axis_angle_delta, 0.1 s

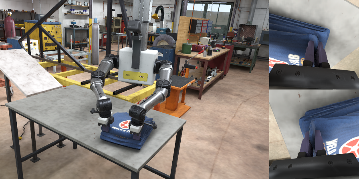R 659 -38 88, -17 2 -98, -98 13 17, 8. L 685 163 87, -17 2 -98, 98 -13 -17, 7. Base. Camera 1779 354 762, -93 -19 -32, -23 97 7

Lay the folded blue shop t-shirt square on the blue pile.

right position: 0.2 0.0 0.0; rotation: -0.10 -0.99 0.03 0.9; gripper: 2.8
left position: 0.2 0.0 0.2; rotation: -0.10 -1.00 0.00 1.0; gripper: 2.8
base: 0.0 0.0 0.0
